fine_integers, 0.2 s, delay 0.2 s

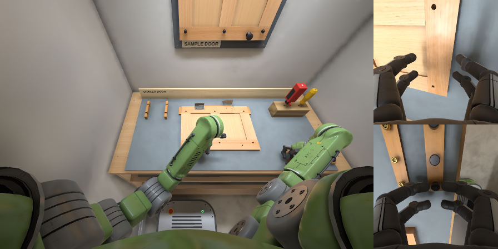R 336 -510 29, 0 0 -100, -100 0 0, 17, tips 18 -17 130, 18 17 130, -18 16 131, -18 -17 131. L 423 -81 66, 26 -1 -97, -97 0 -26, 69, tips 19 42 147, 18 -43 146, -18 -43 147, -18 42 146. Base. Head 0 56. Camera 103 -2 706, 56 0 -83, 0 -100 0
33603,-50997,2880,22210,-22171,8,1740,1847,-1657,13016,1842,1684,13008,-1842,1640,13064,-1842,-1685,13071,42347,-8086,6615,-20774,20884,-2840,6904,1850,4242,14653,1842,-4262,14647,-1842,-4278,14655,-1842,4180,14615,0,0,0,-16,9775

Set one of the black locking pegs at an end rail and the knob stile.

33602,-50975,2839,22213,-22176,-6,573,1847,-1012,13074,1842,1058,13071,-1842,927,13071,-1842,-965,13077,42356,-8077,6608,-20770,20882,-2828,6901,1850,4231,14643,1842,-4235,14648,-1842,-4304,14646,-1842,4209,14614,1,-4,-1,-18,9773
